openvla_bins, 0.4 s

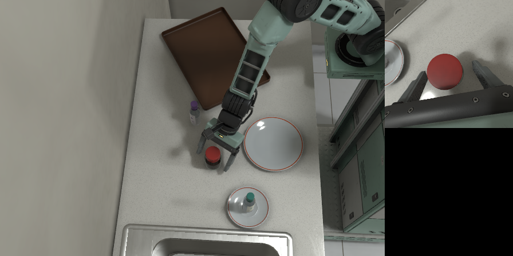R 65 96 1323, -28 77 57, -81 -51 28, 92. Camera 1285, -6 -41 -91

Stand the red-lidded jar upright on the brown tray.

127 132 132 128 128 128 213
